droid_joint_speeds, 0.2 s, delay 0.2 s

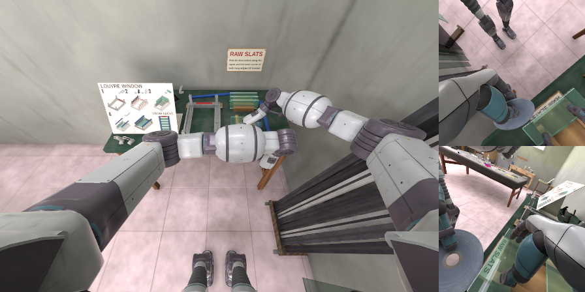R joints 73 37 -82 67 116 -71 -76, 677 -174 50, -19 1 -98, -11 99 3, 87, tips 22 4 153, 33 111 155, 9 112 154. L joints 66 3 -88 94 42 -89 -100, 542 -236 66, 77 -13 -63, 62 -10 78, 0, tips 21 -47 152, 34 -66 155, 8 -64 152. Torso joints 556. Base. Head 0 54. Camera 113 2 726, 58 0 -81, 0 -100 0

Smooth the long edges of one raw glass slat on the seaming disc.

[0.00, -0.01, 0.00, -0.01, 0.00, 0.00, 0.00, 0.23, 0.000, 0.000, 0.000, 0.000, 0.000, 0.000, 0.000, 0.000, 0.000, -0.06, 0.21, -0.12, 0.09, 0.02, 0.21, -0.24, 1.00, 0.000, 0.000, 0.000, 0.000, 0.000, 0.000, 0.000, 0.000, 0.000, 0.000, 0.000, 0.000, 0.00, 0.00, 0.00]
